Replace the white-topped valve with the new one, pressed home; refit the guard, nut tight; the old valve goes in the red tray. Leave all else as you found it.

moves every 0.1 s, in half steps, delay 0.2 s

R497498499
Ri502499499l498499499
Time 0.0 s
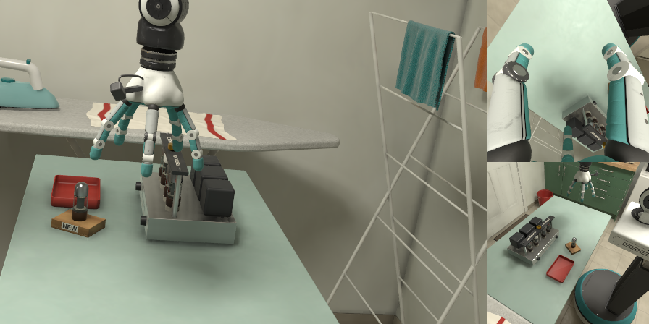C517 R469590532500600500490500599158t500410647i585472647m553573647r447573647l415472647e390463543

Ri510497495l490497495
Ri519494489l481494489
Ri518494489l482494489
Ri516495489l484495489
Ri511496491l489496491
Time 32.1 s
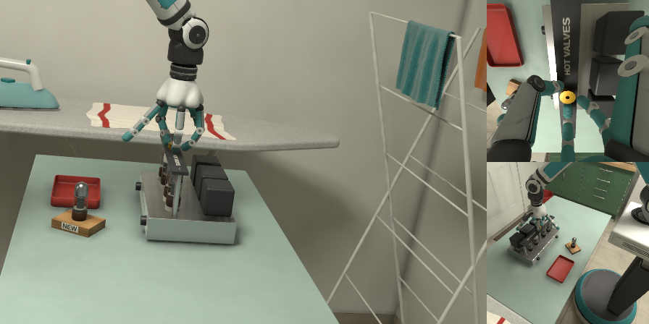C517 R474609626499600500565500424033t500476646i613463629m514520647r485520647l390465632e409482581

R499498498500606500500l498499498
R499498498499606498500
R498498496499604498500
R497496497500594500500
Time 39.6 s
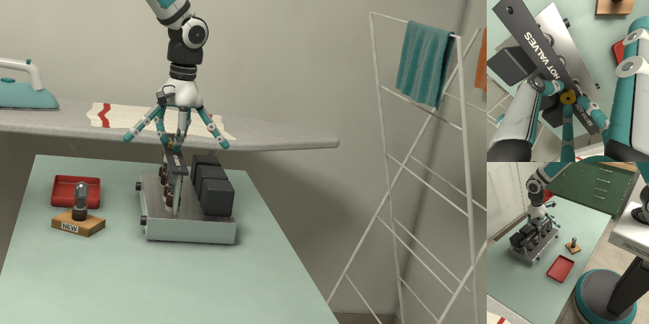C517 R474609626500600500482500598034t500475646i613463629m514520646r485520647l389465631e409482581

R497498497500606500500l500500499
R498498496500604500500
R499498498500604500500l499500499
R499496498500606500500l498499498
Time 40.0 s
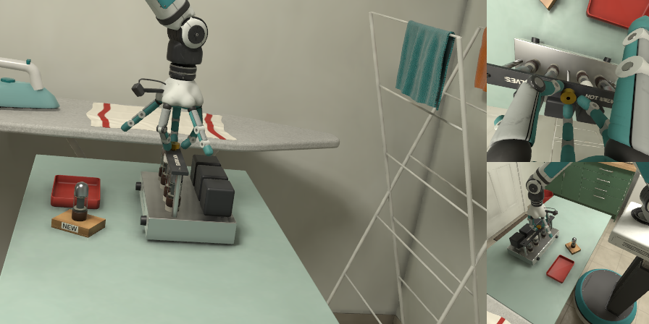C517 R474609626500600500557500582034t500475646i613463629m514520646r485520647l389464630e409482581

R497498499500606500500
R497498499502604499500l496499496
R498498496502604499500l497499497
R498496496500606500500l497499497
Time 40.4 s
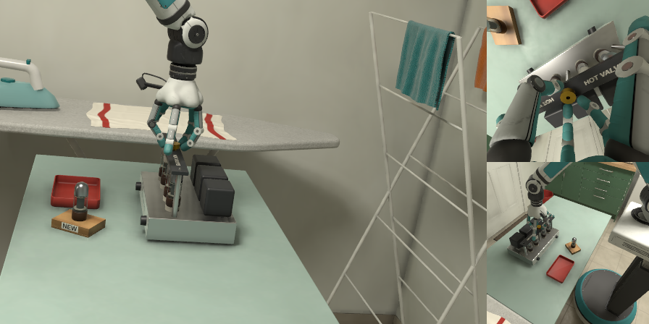C517 R474609626500600500598500517034t500475646i613463629m514520646r485520647l390464632e409482581

R499498498500606500500
R497498499500604500500
R497498497500604500500
R498496496500604500500
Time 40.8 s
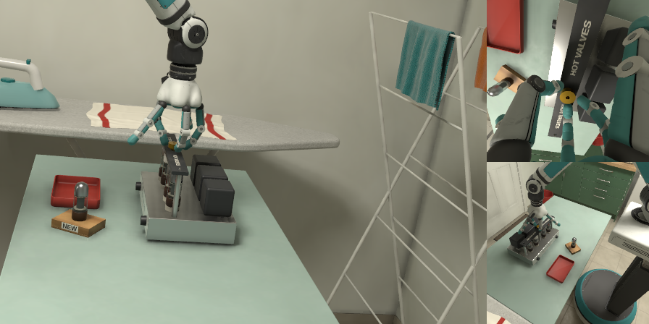C517 R474609626500600500582500442034t500475646i613463629m514520646r485520647l389464631e409482581

R499498498500604500500
R499498498500606500500
R497498499500606500500
R498496496502604499500
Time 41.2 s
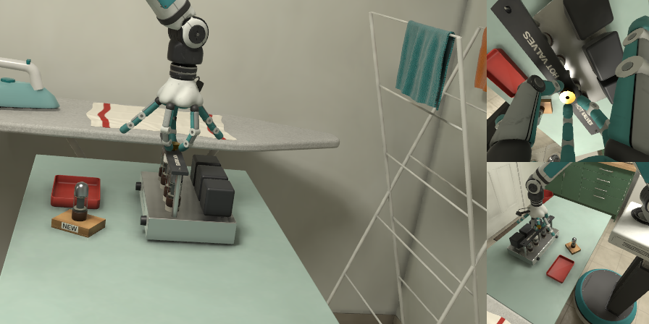C517 R474609626499600500517500401034t500475646i613463629m514520646r485520647l389464631e409482581

R498498496500604500500
R498498496500590500500
R497498499500548500500
R497498499500514500500
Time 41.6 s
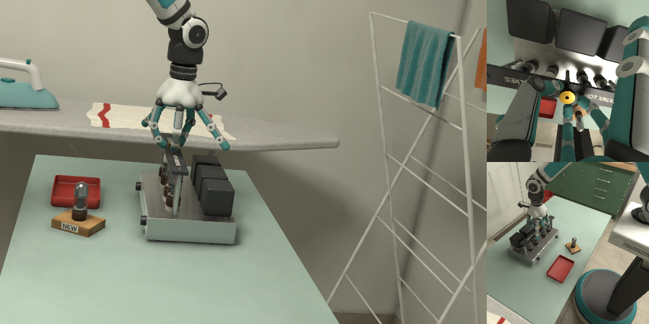C517 R474609626499600500443500418034t500475646i613463629m514520646r485520647l389464631e409482581

hold
hold
Rt500502500m499498500r502498500l498500498
Rt500504500m498497500r503496500
Rt500504500m498497500r503496500
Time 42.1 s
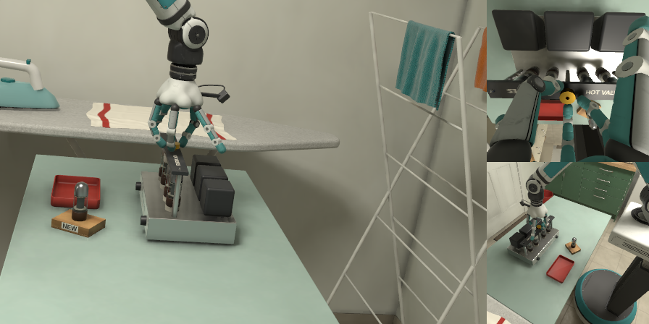C517 R474609626499600500433500426034t500475646i613463629m514520646r485520647l389464631e409482581

Rt500504500m498496500r503495500l498499498
Rt500504500m498496500r503495499
Rt500499500m498496500r503495499
Rt500501499m499500500r501498499
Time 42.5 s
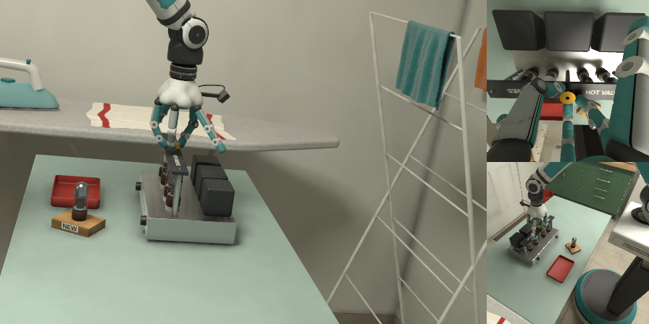C517 R474609626499600500433500426024t500480647i613463629m512517646r489516647l390464631e409482581

Rt500506497i499501501m497497498r503496497l499500499
Rt500511495i496502504m495495496r505493496l503501502
Rt500512494i493502506m495493495r506492495l506502505
R499496498500484500500l507502505
R498496496500444500500t500510495i494502505r506491495l504501503
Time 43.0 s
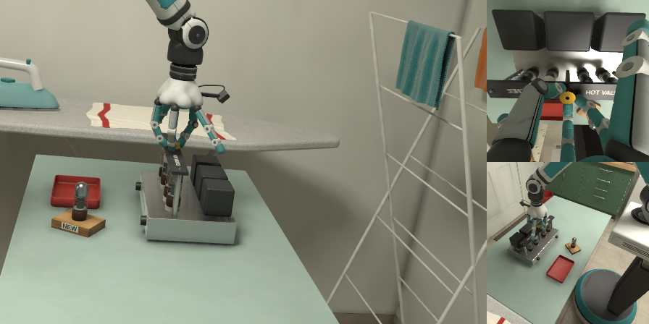C517 R474609626499600500433500426021t500481646i610464632m511515646r489515647l392465634e409482581

R498496496502410499500i494502505m495493496l502500501
R499496498502396499500i494502505m496493496r507492495
R499496498501394497500i496501503l499500499
R497496499499394498500
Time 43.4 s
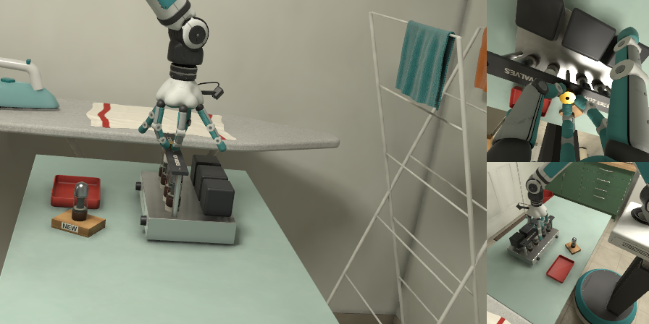C517 R474609626499600500474500403021t500481646i603467638m511515646r489514647l402468641e409482581

R497496497500394500500
R498496496500396500500
R498496496500396500500
R497496497500394500500
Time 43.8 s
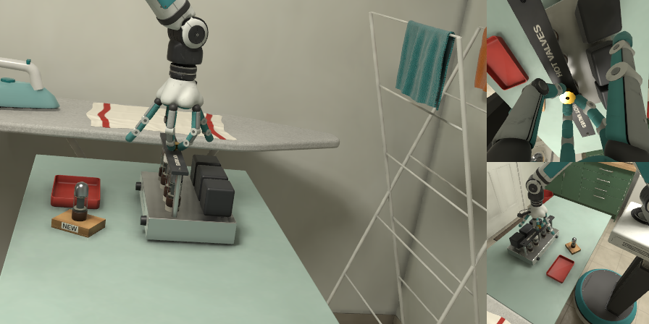C517 R474609626500600500551500414021t500481646i600467640m511515646r489514647l405469643e409482581

R498496496500394500500
R498496496500396500500
R498496496500396500500
R498496496500394500500
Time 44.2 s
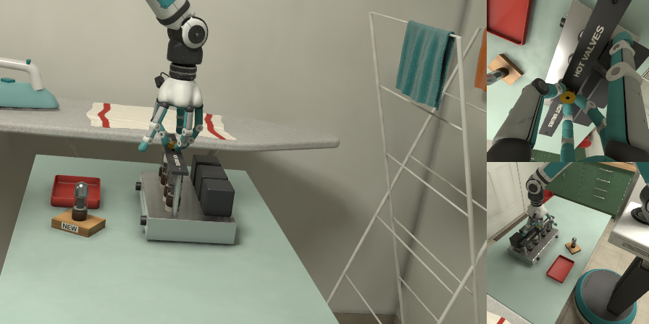C517 R474609626500600500597500475021t500481646i600467640m511515646r489514647l405469643e409482581

R497496497500394500500
R497496497500394500500
R498496496500394500500
R498496496500396500500
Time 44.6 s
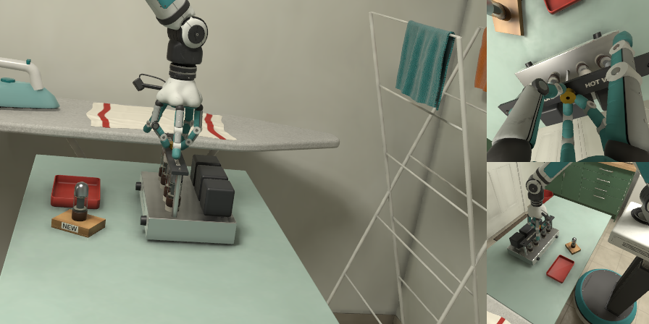C517 R474609626500600500591500542021t500482646i600467640m512515646r490514647l405469643e409482581

R498496496500396500500
R498496496500394500500
R498496496500394500500
R498496496500396500500
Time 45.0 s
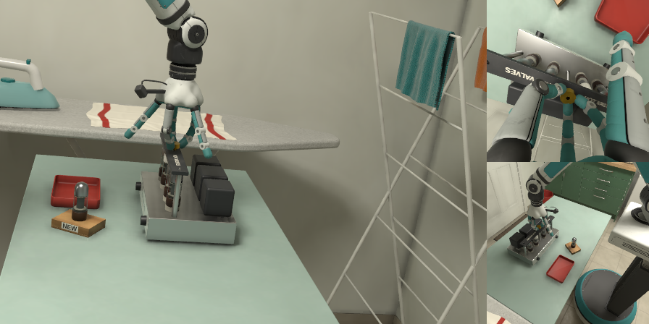C517 R474609626500600500524500597021t500482646i600467640m511516646r489515647l405469643e409482581

R498496496500396500500r508492494
R498496496500394500500
R498496496500394500500
R498498496502396499500
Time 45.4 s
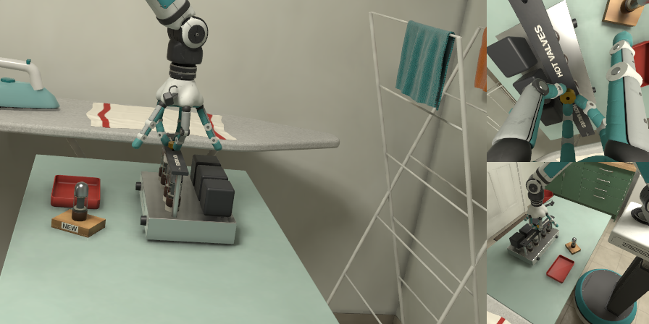C517 R474609626500600500448500586021t500482646i600467640m511516646r490515647l405469643e409482581

R498498496502396499500
R498498496500394500500
R499498498499394498500
R499498498499400498500
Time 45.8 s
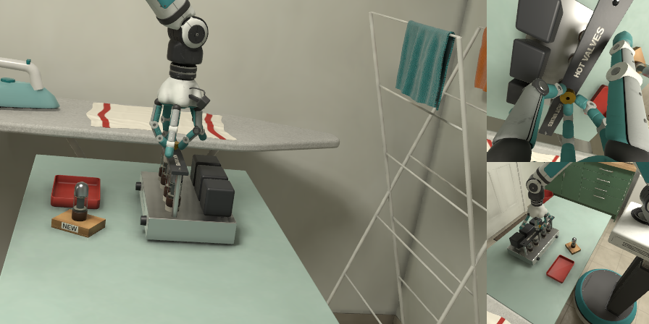C517 R474609626500600501403499524021t500482646i600467640m511515646r490515647l405469643e409482581

R498498496500434500500
hold
R498498496500496500500
hold
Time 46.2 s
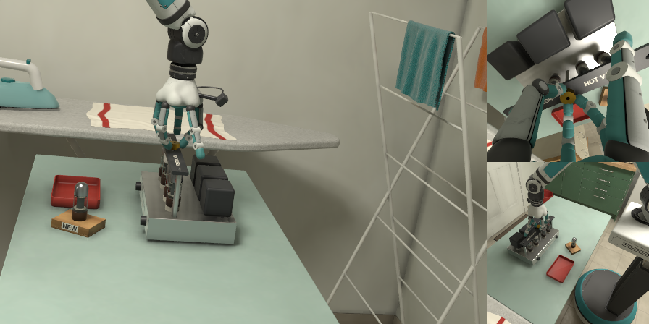C517 R474609626500600500406500466021t500482646i600467640m512515646r490515647l405469643e409482581

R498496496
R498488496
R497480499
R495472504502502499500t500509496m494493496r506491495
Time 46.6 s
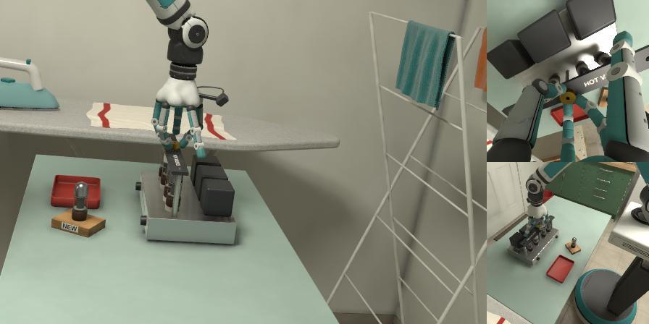C517 R474609626500600500406500465021t500482646i600467640m512515646r490515647l405469643e409482581

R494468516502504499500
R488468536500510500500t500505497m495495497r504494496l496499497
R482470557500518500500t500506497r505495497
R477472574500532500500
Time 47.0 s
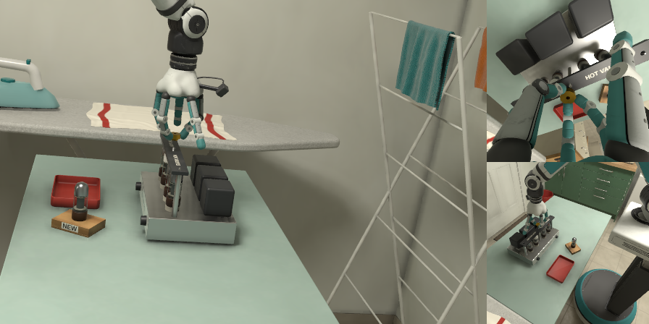C517 R473603629500600501405500467021t500482646i600467640m512515646r490514646l405469643e407480580

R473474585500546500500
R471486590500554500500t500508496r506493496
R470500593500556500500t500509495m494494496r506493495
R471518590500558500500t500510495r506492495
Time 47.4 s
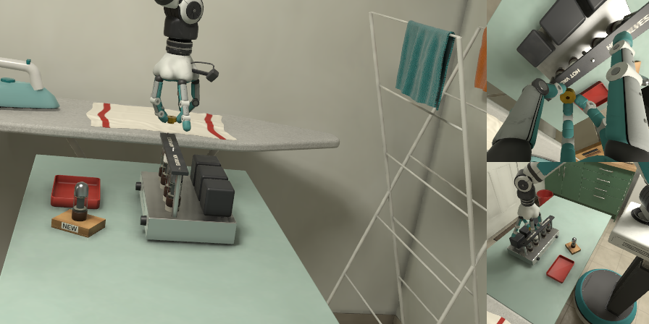C517 R469598646500600500400500494021t500481646i600467640m512515646r490514647l405470643e404481586

R471532586501560502500
R475546580503560501500
R477556574502558499500
R477564570502558499500
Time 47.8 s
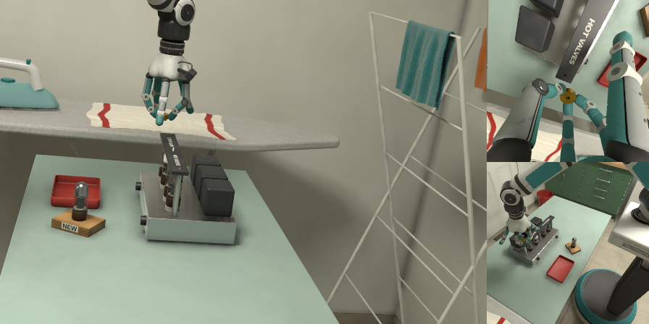C517 R463603666499600499407500537021t500482646i600467640m511515646r490514646l405470643e404490597

R477570565502560499500
R481576555502560499500
R483582545500558500500
R489588529500552500500
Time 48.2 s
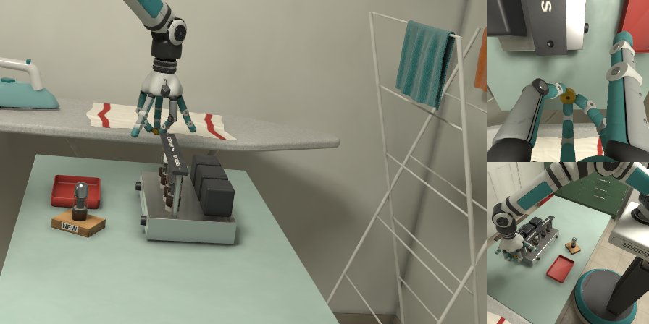C517 R459618681500600500432500574021t500482646i600467640m511515646r490514646l405470644e406503608

R492592517502544499500
R496584506502530499500
R498570501502516499500
R499550498t500507496m495495496r506494496
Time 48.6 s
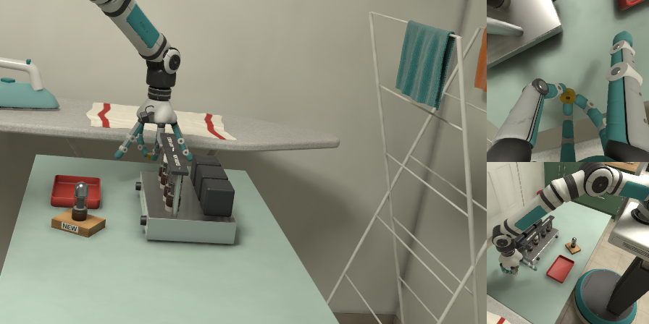C517 R457638687499600499463501593021t500482646i600467640m511515646r490514646l405470644e407520616

R498534496t500506497m495496497r505495496
R498520496
R499512498r505495497
hold
